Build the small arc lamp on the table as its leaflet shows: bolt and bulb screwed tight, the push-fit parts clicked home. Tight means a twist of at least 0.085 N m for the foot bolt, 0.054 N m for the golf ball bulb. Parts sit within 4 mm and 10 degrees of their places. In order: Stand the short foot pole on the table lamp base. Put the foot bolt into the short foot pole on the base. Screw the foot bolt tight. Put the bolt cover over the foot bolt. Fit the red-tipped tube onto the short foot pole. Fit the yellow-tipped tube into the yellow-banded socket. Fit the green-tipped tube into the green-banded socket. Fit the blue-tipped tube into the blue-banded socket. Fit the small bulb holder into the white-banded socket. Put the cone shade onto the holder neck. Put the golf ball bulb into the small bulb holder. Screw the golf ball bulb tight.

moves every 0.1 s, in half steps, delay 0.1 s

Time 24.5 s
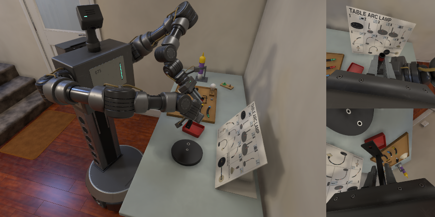C538 R539663439521573565419476554017e462594376 L546636435566568468462493408015e524551497

hold
hold
L500500500500500500514
hold
hold
hold
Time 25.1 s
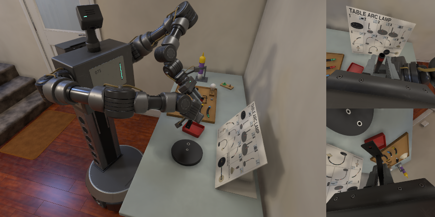C538 R539663439521573565419476554015e462594376 L546636435566568468462494408029e524551497

L496496503
L481478510e477470506
L461460518e448440509
L452452522e442434512
R496502500499500497500 L462460525499496502500
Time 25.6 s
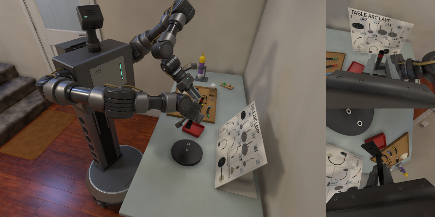C538 R540663438521573565419476554015e462594376 L542631437566568468462493408029e520545498

R497530496498496490500 L509490534494484508500
R497568494499490481500 L565524548487468516500
R496598491499486472500 L602552563485456519500
R494608490499484468500e490572472 L613560573484450521500
R493604492499486472500e496572486 L604560582487452520500
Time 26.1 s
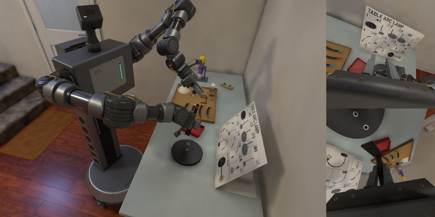C538 R538677437527571565413489548015e461601373 L552634448565572477485483403029e523545507

R492594494500488479500e498570499 L594558588491454518495
R495576497499494488500e502560505 L589560597493454514500
R498556499e501542507 L584564601495456513500
R500532500e501520507 L582566607497456514500
Re501510503 L573566609498458512500
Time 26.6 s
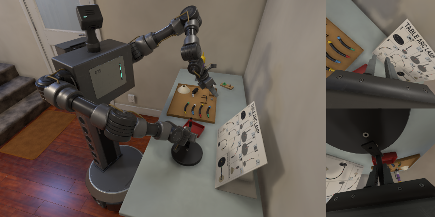C538 R537696436531567567409500542015e460617372 L575650471559581497526477406024e535559523

L564562611499460511500e528564562
L556564616502460510500e527576564
L553564621502460510500
L547566625504460509500
L540562625504462509500
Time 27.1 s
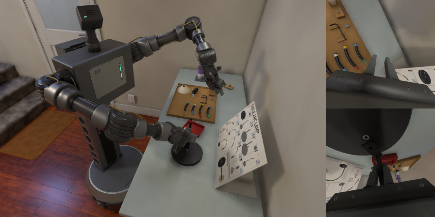C538 R537697436531567567409500542015e461618373 L591666500548586516559481422024e542576538

R498498499 L533558626507462508500
L528558630508462506500e504558548
L522558634508464506500e504554540
L516556635508464506500e500548538
L510550634511466506500e498546533
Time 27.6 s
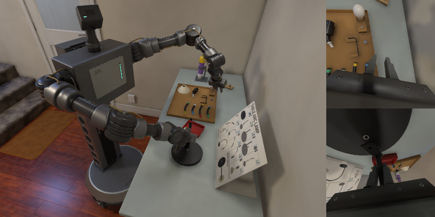C538 R537697436531567567409500542015e461618373 L598680529536587533580489442024e544589549

L503546640512464507500e497550532
L499546635511466506500e498548526
L497554630511468506500e501556516
L496560611510472503500e502562508
L495566574508482502500
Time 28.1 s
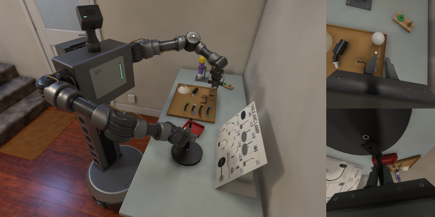C538 R537697436531567567409500542015e461618373 L600694565517585550595499469024e544601555

L496562534504492500500
L500538504
L498514499
hold
hold
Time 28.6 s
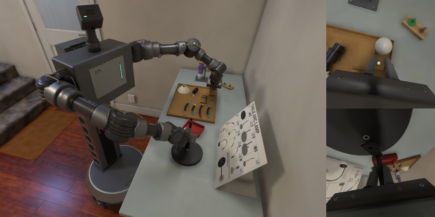C538 R537697436531567567409500542015e461618373 L599704572513584553597500475024e544611554

hold
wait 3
L500498500
R498498499 L500498500
hold
hold
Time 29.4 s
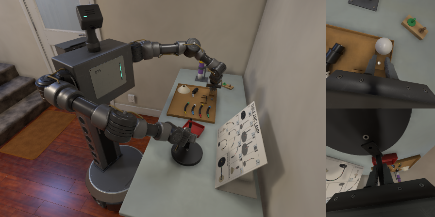C538 R537697436531567567409500542015e461618373 L599704572514584553597500475024e544611554

hold
R500500496
R501500494499498497500
R502500492
R503500495
R502504496
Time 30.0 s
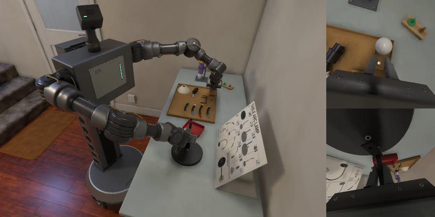C538 R537697435531567567409501541015e460618372 L599704572514584553597500475024e544611554

R501508498
R499510497
R498510499
hold
R500504500499500502500
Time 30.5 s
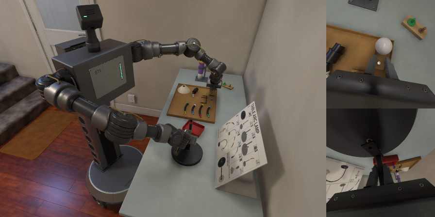C538 R537699435531567567409501541015e460619373 L599704572514584553597500475024e544611554

hold
hold
R498498499
hold
hold
hold
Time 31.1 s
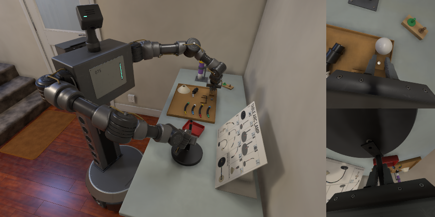C538 R538699435531568567409500541015e461620373 L599704572514584553597500475024e544611554

R500506500
R500512500
R500516500
R500514500501500498500
hold
R498502499500500500521
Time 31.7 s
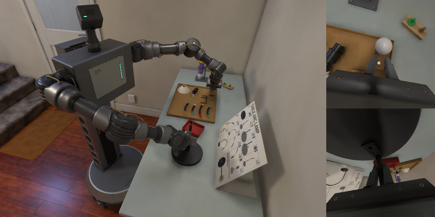C538 R538702435531567567409500541015e461622374 L599704572514584553597500475024e544611554

hold
R500500500
hold
hold
hold
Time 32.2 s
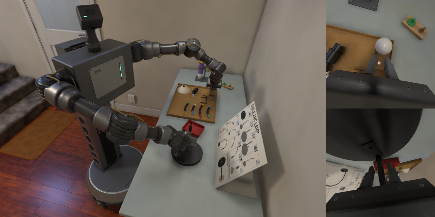C538 R538702435531567567409500541036e461622374 L599704572514584553597500475024e544611554

hold
hold
hold
hold
hold
L498512499
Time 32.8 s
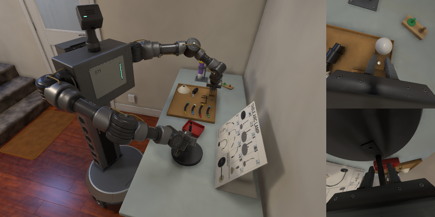C538 R538702435531567567409500541036e461622374 L599704572514584553597500475024e544611554

L498524499e498522499
L498530499e499528497
L500524500498500499476
L500514500
hold
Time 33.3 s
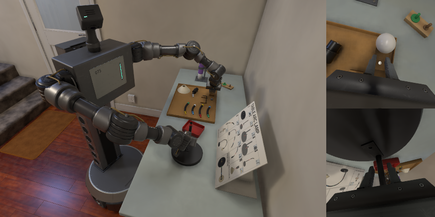C538 R538702435531568567409500541036e461622374 L599709572514584553597500475024e544615553

L500500500500500500500
L500500500
hold
R497496496
R487474473 L500492500
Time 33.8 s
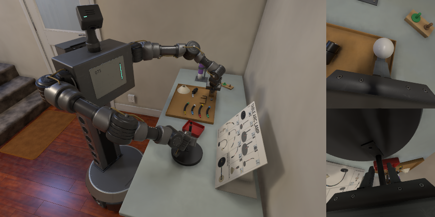C538 R538702435531567567409500541036e461622374 L599710572514584553597500475000e544615553

R477452445500500500508 L500484500
R466452414498498499500e467446435 L498474499
R458472396497494501500 L497464496
R458502383495490502500 L497438494
R463524383494488503500 L495416484496502498500
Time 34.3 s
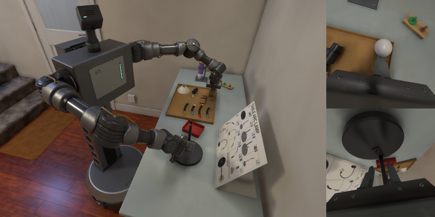C538 R531694420530568567408501540036e454613362 L599705572514584552597500475000e544612555

R468538386494486503500 L481420447488512493500
R475542394494486503500 L462442410481520488500
R490540420492484502500 L451466383477526483500
R504536446492486502500 L449480371475528482500
R508524472495490502500 L449488366474528481500
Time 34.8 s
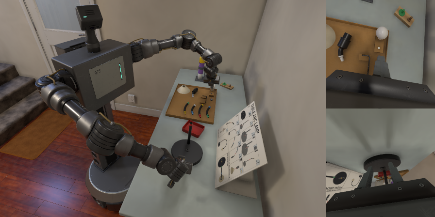C538 R524703392519573566404501527044e451617358 L591689553528588538592487462000e539602567

L449490366474528481500e495494509
L442488365475528482500e504494493
R500498500 L439486368476528485500e511494479
L434490368480528487500e518492462
L434490372483528489500
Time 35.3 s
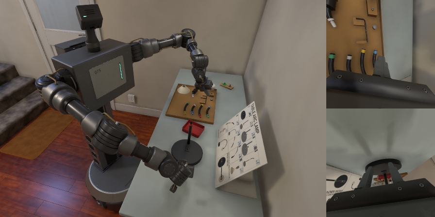C538 R525705390517574565403501525044e453620362 L579686524546588514579466448000e538600569

L431492373487526491500
L430490377489524492500e535474396
L423492376491524495500e534462368
L421490379496524498500e525448346
L421492384502522501500e511450325
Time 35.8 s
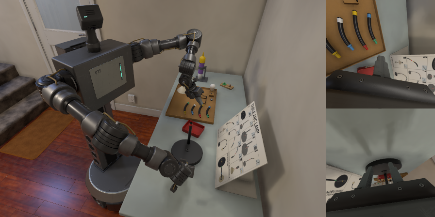C538 R525705390517574565403501525044e453620362 L562683493554584493562454437000e545595546

L419494384505520503500e492440310
L417496388509520505500e471446311
L417496388512518507500
L419498389518518509500e448472346
L419504387523518512500e434470352
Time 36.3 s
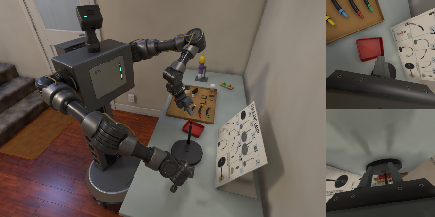C538 R525705390517574565403501525044e453620362 L542682465550585488551459425000e542582502

L430508388528518511500e429480365
L442512383533518511500e428502376
L469524384536520505500
L503538388539522498500
L539556410535522489500
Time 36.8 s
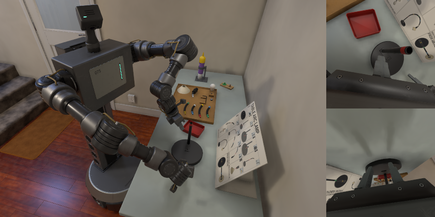C538 R525705390517574565403501525044e453620362 L526684437543590503541484410000e525581468

L561568435526520485500
L552570466515514485500e472578458
L530562486506508492500e491566482
L512540499e498540492
Le499514497
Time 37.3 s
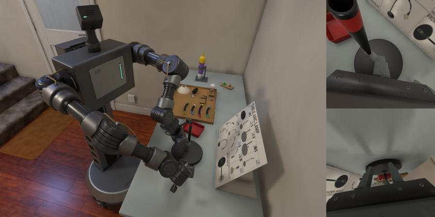C538 R525705390517574565403501525044e453620362 L535701422551584515527501404000e513599452

hold
hold
hold
hold
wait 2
L467484523493506512500
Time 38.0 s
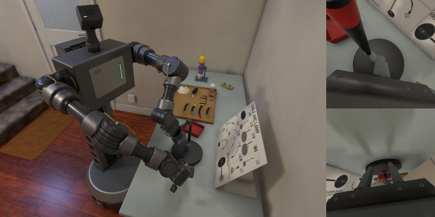C538 R525705390517574565403501525044e453620362 L536702422552584515527500404000e513600452

L436468552486512527500
L426458588483516536500
L437464611485518537500
L462478627491518534500
L484492637497516528500
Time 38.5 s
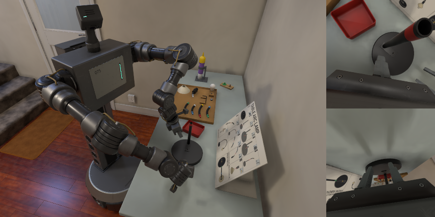C538 R525705390517574565403501525044e453620362 L523695437535594502518495402000e528589469

L506504642502512522500e575516653
L520508642505506516524e562526655
L532510639508502511500
L541510637509498505500e532526648
L550510635509494500500e520534653
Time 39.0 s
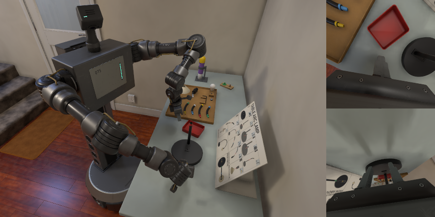C538 R525705390517574565403501525044e453620362 L525695470519598500510498400003e545590506

L556510634510490498500e506526642
L565510629512484495500
L572508629513480493500
L577504624512474490500
L580500622511470488500
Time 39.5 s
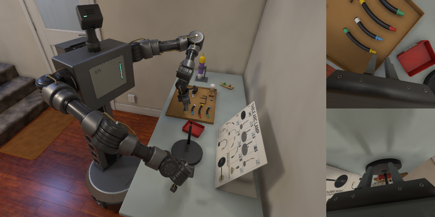C538 R525705390517574565403501525044e453620362 L540698503520597510520506402024e547596541

L582500618510468485500e473504590
L586498616510464485500e473504576
L590496611510462485500e475504559
L596492610509458482500e479506548
L600490605508456481500e484506535
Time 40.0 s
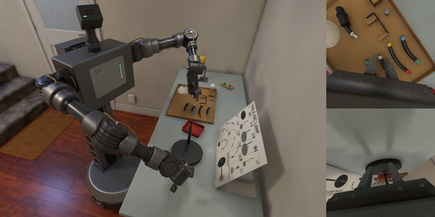C538 R525705390517574565403501525044e453620362 L561698532525594525547511413024e540597563

L601488604508454481500
L602488602509452480500
L604488598509452480500e503516495
L600498594507454479500e511526483
L589512584506460480500
